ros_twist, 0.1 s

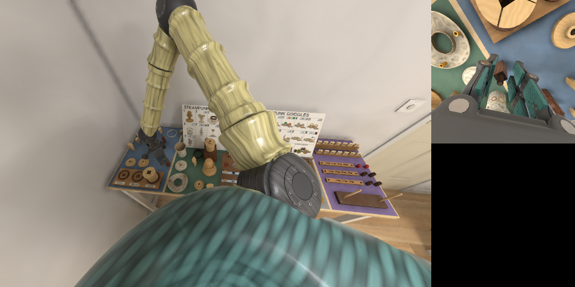R 638 -208 94, 0 0 -100, 98 -20 0, 29. Base. Camera 98 -58 848, 38 -47 -79, -78 -63 0

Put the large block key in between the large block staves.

twist: {linear: {x: -0.006, y: -0.002, z: -0.002}, angular: {x: -0.01, y: 0.02, z: -0.03}}
gripper: {position: 0.007}
cmd_vel: {linear: {x: 0.000, y: 0.000}, angular: {z: 0.00}}
